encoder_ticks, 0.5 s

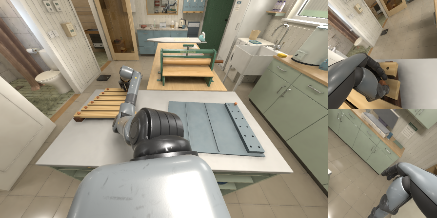R joints 80 53 -44 95 -117 94 -129, 585 -68 337, 0 0 -100, 100 0 0, 96, tips 17 -13 122, 29 106 123, 6 107 125, -18 107 121. L joints -32 35 80 74 12 -77 45, -138 836 78, 1 0 -100, 58 -82 1, 13, tips 17 -32 123, 25 -59 124, 6 -64 125, -14 -43 56. Torso joints 708. Base. Head 83 45. Camera 60 81 586, 9 70 -70, 99 -12 0
2955,2654,1544,3127,722,3114,579,96,17,-13,122,29,106,123,6,107,125,-18,107,121,1683,2449,2953,2892,2188,1174,2561,13,17,-32,123,25,-59,124,6,-64,125,-14,-43,56,708,0,0,2048,2994,2557

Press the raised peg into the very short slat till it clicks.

2956,2654,1544,3126,723,3115,578,96,17,-13,122,29,106,124,6,107,125,-18,107,121,1662,2463,2957,2915,2203,1143,2564,10,17,-33,124,25,-58,125,6,-58,125,-14,-41,66,707,0,0,2048,2993,2557
